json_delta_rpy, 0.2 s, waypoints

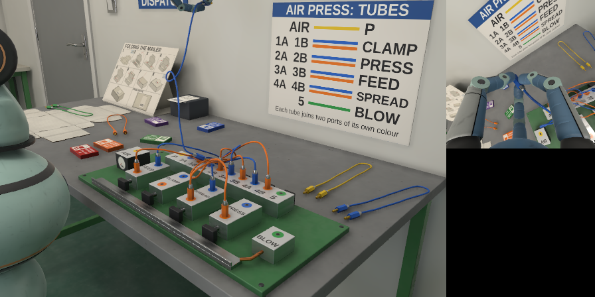R 434 -182 423, 78 -25 -57, -62 -34 -71, 12, tips 0 -19 146, 9 -1 142, -14 3 145. Base. Camera -382 -778 406, 78 52 -34, 55 -83 0

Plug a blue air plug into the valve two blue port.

{"arm": {"position": {"x": 19.5, "y": 24.9, "z": 90.0}, "rotation": {"roll": 1.7, "pitch": -11.9, "yaw": -1.2}, "grip": 0.00, "thumb": {"thumb_x": 0.0, "thumb_y": 1.7, "thumb_z": -0.5}, "index": {"index_x": -14.6, "index_y": -1.4, "index_z": -7.9}, "middle": {"middle_x": 15.5, "middle_y": -4.2, "middle_z": -8.0}}, "base": {"forward": -0.1, "left": -0.1, "turn_left": 0.0}}
